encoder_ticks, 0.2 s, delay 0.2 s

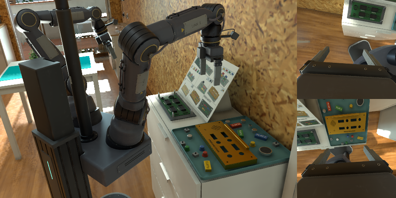R joints -30 -18 -36 95 -31 97 26, 279 -409 1136, 0 0 -100, -58 -82 1, 110. L joints 1 -15 13 111 -11 72 -19, 336 214 1123, 27 -16 -95, -50 -86 0, 110. Torso joints 486. Base. Camera -541 -877 1493, 65 63 -43, 67 -74 -7
1702,1847,1636,3127,1698,3149,2344,110,2060,1872,2193,3306,1927,2862,1830,110,486,0,0,2048

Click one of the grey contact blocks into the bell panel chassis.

1701,1847,1635,3127,1699,3148,2343,110,2060,1873,2193,3306,1926,2862,1831,110,486,3,5,2057
